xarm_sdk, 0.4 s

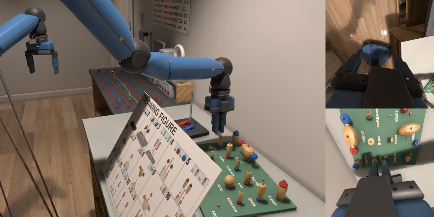R 269 -713 880, -14 -4 -99, -31 95 0, 14. L 512 14 1009, 0 0 -100, 0 -100 0, 94. Base. Camera -553 -503 1325, 91 0 -41, 1 -100 3
right.set_servo_cartesian([269.0, -713.1, 879.9, 179.9, -8.3, -161.7])
right.set_gripper_position(130)
left.set_servo_cartesian([511.7, 13.8, 1009.1, 180.0, 0.0, 0.0])
left.set_gripper_position(850)
base.move(0.0, 0.0, 0.0)

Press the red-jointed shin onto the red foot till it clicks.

right.set_servo_cartesian([224.4, -738.9, 888.7, 180.0, -14.7, -154.2])
left.set_servo_cartesian([511.7, 13.7, 1009.0, 180.0, -0.1, 0.0])
base.move(0.0, 0.1, 0.0)
